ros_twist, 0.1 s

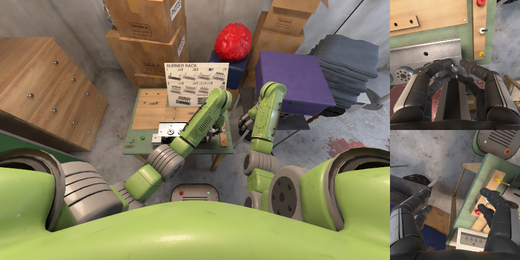R 489 -327 142, 0 0 -100, -35 94 0, 98, tips 18 -57 147, 18 56 147, -18 56 147, -18 -57 147. L 438 -97 156, -1 0 -100, -17 -99 0, 13, tips 18 16 146, 18 -12 146, -18 -16 147, -18 12 146. Base. Head 0 62. Camera 98 -2 801, 47 0 -88, 0 -100 0

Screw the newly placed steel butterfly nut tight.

right_twist: {linear: {x: 0.000, y: 0.000, z: 0.000}, angular: {x: 0.00, y: 0.00, z: 0.00}}
right_gripper: {position: 0.098}
right_thumb: {thumb_x: 0.000, thumb_y: 0.000, thumb_z: 0.000}
right_index: {index_x: 0.000, index_y: 0.000, index_z: 0.000}
right_middle: {middle_x: 0.000, middle_y: 0.000, middle_z: 0.000}
right_ring: {ring_x: 0.000, ring_y: 0.000, ring_z: 0.000}
left_twist: {linear: {x: -0.007, y: 0.000, z: -0.011}, angular: {x: 0.00, y: 0.00, z: 0.00}}
left_gripper: {position: 0.000}
left_thumb: {thumb_x: 0.000, thumb_y: 0.000, thumb_z: 0.000}
left_index: {index_x: 0.000, index_y: 0.000, index_z: 0.000}
left_middle: {middle_x: 0.000, middle_y: 0.000, middle_z: 0.000}
left_ring: {ring_x: -0.010, ring_y: -0.005, ring_z: -0.001}
cmd_vel: {linear: {x: 0.000, y: 0.000}, angular: {z: 0.00}}
head: {pan: 0.00, tilt: 0.00}
